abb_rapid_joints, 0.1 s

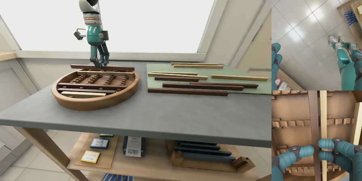R joints 102 56 -102 78 -72 71 -92, 550 -243 70, 0 0 -100, 63 -77 0, 6, tips 0 -13 130, 12 10 131, -12 10 131. L joints 61 101 -18 110 -64 114 -52, 320 403 313, 0 -1 -100, 0 -100 1, 126, tips 0 75 145, 12 -74 147, -12 -74 147. Torso joints 480. Base. Head -46 33. Camera 170 -64 195, 59 -61 -54, -72 -70 0
T_ROB_R: MoveAbsJ [102.0,56.2,-101.7,77.8,-71.7,70.6,-91.8], vmax, fine, tool0;
T_ROB_R: g_MoveTo 6.0;
T_ROB_R: Set_thumb [0.0,-13.0,129.9];
T_ROB_R: Set_index [11.5,10.1,130.6];
T_ROB_R: Set_middle [-11.5,10.0,131.0];
T_ROB_L: MoveAbsJ [61.0,101.0,-17.6,110.1,-63.9,114.5,-52.4], vmax, fine, tool0;
T_ROB_L: g_MoveTo 126.1;
T_ROB_L: Set_thumb [0.0,75.1,145.4];
T_ROB_L: Set_index [11.5,-74.1,146.5];
T_ROB_L: Set_middle [-11.5,-74.1,146.5];
Set_torso [479.6];
Set_base [0.0,0.0,0.0];
Set_head [-45.9,32.5];

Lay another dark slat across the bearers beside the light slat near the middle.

T_ROB_R: MoveAbsJ [99.9,55.9,-100.4,75.3,-69.3,70.8,-94.9], vmax, fine, tool0;
T_ROB_R: g_MoveTo 0.0;
T_ROB_R: Set_thumb [0.0,-7.7,127.0];
T_ROB_R: Set_index [11.5,6.2,128.5];
T_ROB_R: Set_middle [-11.5,5.3,128.7];
T_ROB_L: MoveAbsJ [61.1,100.9,-17.6,110.1,-64.0,114.6,-52.2], vmax, fine, tool0;
Set_base [0.0,0.2,0.0];
Set_head [-45.8,32.5];
